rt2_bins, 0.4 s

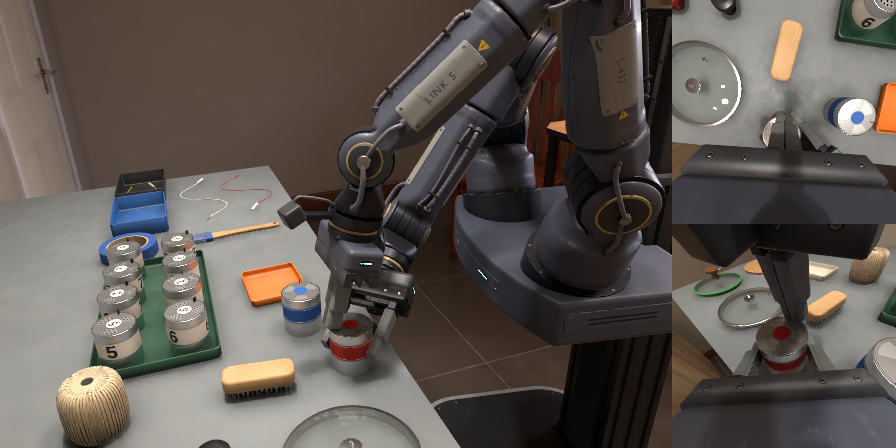R 445 255 834, 51 75 -42, 82 -57 -1, 59. L 468 259 882, 25 6 -97, 23 -97 0, 0. Camera 517 848 1282, -9 -91 -41, -99 12 -5

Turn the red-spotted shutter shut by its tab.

0 128 128 128 128 128 128 144 128 128 128 128 128 128 222
